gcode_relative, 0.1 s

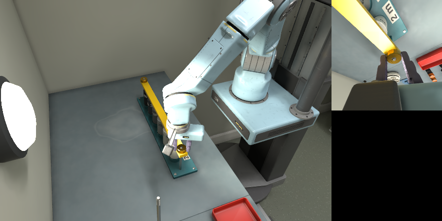R 489 218 128, 0 1 -100, -89 45 0, 29. Camera 710 698 736, -27 -71 -65, -94 35 0

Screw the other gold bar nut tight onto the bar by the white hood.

G91 G1 X-1.4 Y-1.4 Z0.0 A0.0 B0.1 C-7.9 S20.8
